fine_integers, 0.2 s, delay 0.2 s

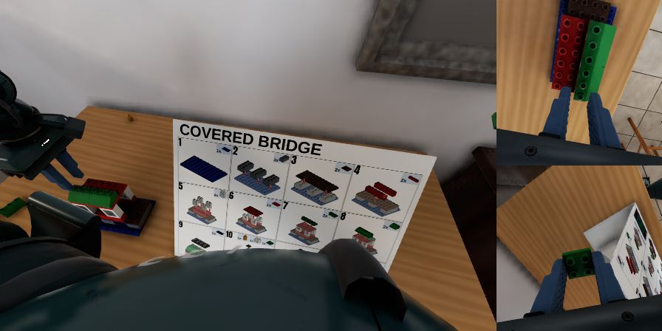R 439 -205 333, 1 1 -100, -99 16 -1, 31. L 217 463 146, -1 1 -100, -98 -18 1, 21. Base. Head 22 50. Camera 100 28 513, 59 24 -77, 37 -93 0
43931,-20481,33258,-20283,23864,12,3065,21669,46263,14637,-24161,20068,231,2067,0,0,0,3804,8784

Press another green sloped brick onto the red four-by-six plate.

43966,-20460,33238,-20285,23865,13,0,30660,48398,14023,-19931,24363,217,6017,-6,-7,-1,3791,8781
